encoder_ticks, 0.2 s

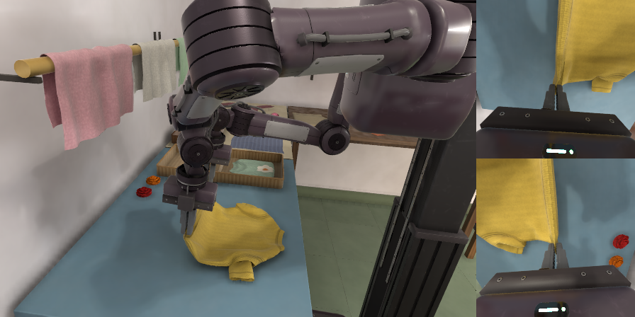R joints 5 -2 -17 98 -13 -99 -64, 472 -91 105, 9 0 -100, 99 5 9, 4. L joints 88 33 -117 98 -60 -11 67, 462 146 106, 9 0 -100, -99 -5 -9, 3. Torso joints 825. Base. Camera 275 707 547, 12 -91 -40, -99 -16 6
2109,2023,1860,3163,1902,923,1324,4,3044,2425,714,3167,1369,1923,2808,3,825,0,0,2048

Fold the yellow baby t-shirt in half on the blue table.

2138,2017,1865,3108,1903,941,1320,5,3041,2397,695,3111,1387,1957,2788,0,825,0,0,2048
